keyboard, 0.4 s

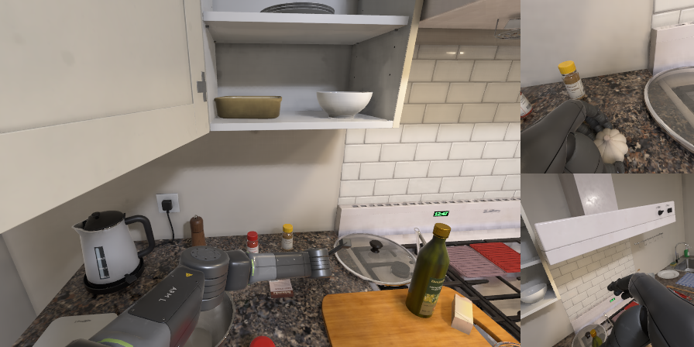R 437 -84 109, -39 54 74, 76 -27 60, 96, tips 15 -12 123, 21 106 124, 4 106 125, -13 107 122, -28 104 102. L 205 589 654, 42 88 22, 34 8 -94, 47, tips 16 -15 124, 22 -77 126, 4 -78 125, -12 -71 122, -28 -72 109. Head 40 20. Camera 612, 0 34 94, 100 0 0

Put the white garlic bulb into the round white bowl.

R> w1 L> d4 r34 s6 k1 e1 x15
